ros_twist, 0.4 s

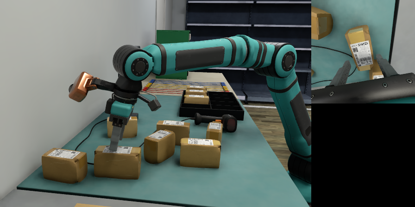R 573 769 922, 19 9 -98, -43 90 0, 67. Camera 143 1335 1219, 46 -85 -26, -88 -48 2

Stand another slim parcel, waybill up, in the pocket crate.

twist: {linear: {x: 0.000, y: 0.000, z: -0.066}, angular: {x: -0.01, y: 0.01, z: 0.00}}
gripper: {position: 0.064}
